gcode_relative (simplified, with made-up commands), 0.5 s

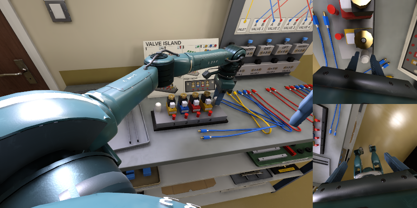R 349 -51 1206, 0 0 -100, 0 -100 0, 110. L 631 213 974, 0 0 -100, 78 62 0, 33. Base. Head 46 40. Camera 89 61 1355, 54 55 -64, 72 -70 0

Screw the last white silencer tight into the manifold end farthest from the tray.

T2 G91 G1 X0.3 Y-0.3 Z0.3 A-0.6 B0.1 C59.1 S33.4
